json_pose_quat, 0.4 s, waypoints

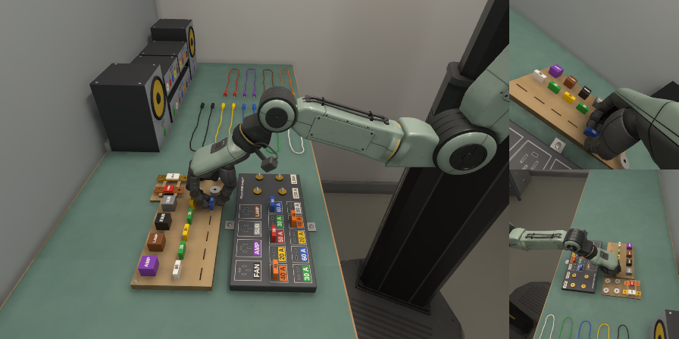R 281 -557 37, 2 -4 -100, 38 -92 5, 15, tips 19 39 149, 30 73 150, 9 73 150, -13 48 80. Base. Camera 692 -286 525, -72 -29 -63, -39 92 2
{"arm": {"position": [0.281, -0.557, 0.037], "rotation": [0.024, 0.981, 0.193, 0.006], "gripper": 0.015, "thumb": [0.019, 0.039, 0.149], "index": [0.030, 0.073, 0.150], "middle": [0.009, 0.073, 0.150], "ring": [-0.013, 0.048, 0.080]}, "base": [0.000, 0.000, 0.000]}

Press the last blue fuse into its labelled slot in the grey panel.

{"arm": {"rotation": [0.025, 0.981, 0.193, 0.006], "gripper": 0.007, "thumb": [0.019, 0.045, 0.149], "index": [0.030, 0.069, 0.150], "middle": [0.009, 0.068, 0.150], "ring": [-0.013, 0.048, 0.079]}}
